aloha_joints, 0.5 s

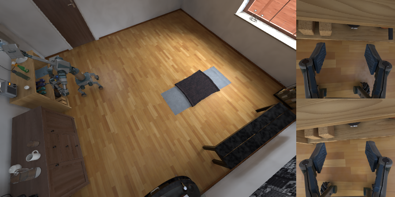R joints 82 43 -66 140 29 -93 85, 523 -106 576, 61 16 -78, 0 -98 -21, 67. L joints 63 31 -47 141 20 -103 67, 517 95 574, 60 -17 -78, -1 -98 21, 67. Torso joints 12. Base. Camera -766 1946 2246, -16 -37 -91, -88 47 -3
[1.100, 0.539, -0.820, 2.455, 0.357, -1.792, 1.173, 0.70, 1.440, 0.747, -1.153, 2.451, 0.514, -1.629, 1.480, 0.70, 0.012, 0.000, 0.000, 0.000]

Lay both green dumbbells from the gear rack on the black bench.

[1.101, 0.539, -0.821, 2.456, 0.356, -1.793, 1.173, 0.70, 1.440, 0.747, -1.154, 2.452, 0.513, -1.629, 1.480, 0.70, 0.012, 0.022, -0.003, 0.018]
